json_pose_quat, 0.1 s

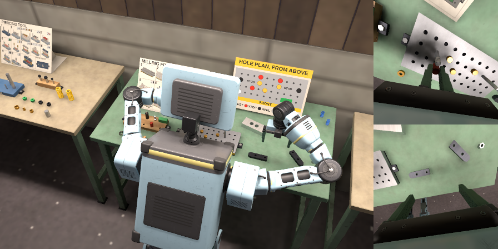R 377 -342 184, -1 0 -100, 0 -100 0, 110. L 446 86 74, 0 0 -100, 24 -97 0, 17. Base. Camera -763 -315 1468, 64 24 -73, 31 -95 -4
{"right": {"position": [0.377, -0.342, 0.184], "rotation": [0.001, -1.000, 0.002, 0.006], "gripper": 0.110}, "left": {"position": [0.446, 0.086, 0.074], "rotation": [0.001, -0.993, -0.120, 0.000], "gripper": 0.017}, "base": [0.000, 0.000, 0.000]}

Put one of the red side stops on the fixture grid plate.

{"left": {"position": [0.445, 0.087, 0.069], "gripper": 0.000}}
